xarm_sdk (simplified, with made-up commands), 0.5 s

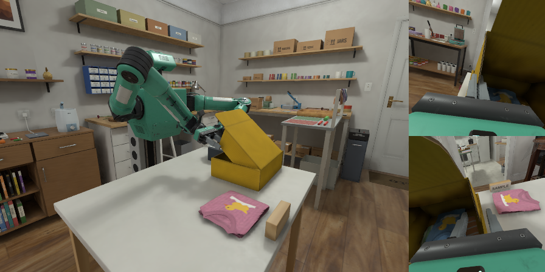R 590 -87 155, 93 -2 -36, -3 -100 -2, 42. L 603 181 140, 100 6 0, 6 -100 5, 2. Base. Camera 1035 -760 401, -61 76 -25, 78 63 0
right.set_servo_cartesian([590.2, -86.9, 155.3, -176.6, -68.8, -5.0])
right.set_gripper_position(327)
left.set_servo_cartesian([602.8, 181.0, 140.0, 94.1, -87.4, 89.1])
left.set_gripper_position(18)
base.move(0.0, 0.0, 0.0)

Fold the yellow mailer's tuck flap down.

right.set_servo_cartesian([536.4, -93.2, 177.6, -188.3, -54.9, 10.2])
right.set_gripper_position(396)
left.set_servo_cartesian([602.7, 181.0, 139.4, 104.3, -87.3, 78.8])
left.set_gripper_position(0)
base.move(0.0, -0.1, 0.0)
